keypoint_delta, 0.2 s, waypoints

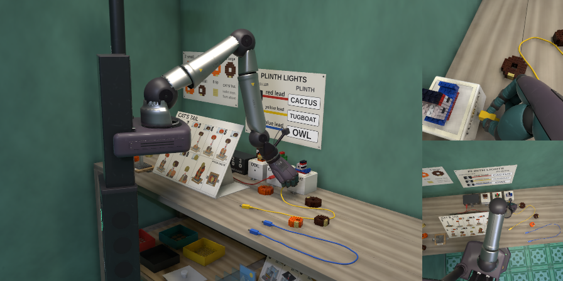R 315 554 1566, 28 77 57, 58 34 -74, 0, tips 15 36 124, 16 57 126, 6 45 63, -10 43 56, -22 42 51. Base. Camera 602, 0 24 97, 100 0 0

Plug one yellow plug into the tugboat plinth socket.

R502497514507501495505501494t505537481i509461476m500500500r500500500l500500500 B500500500
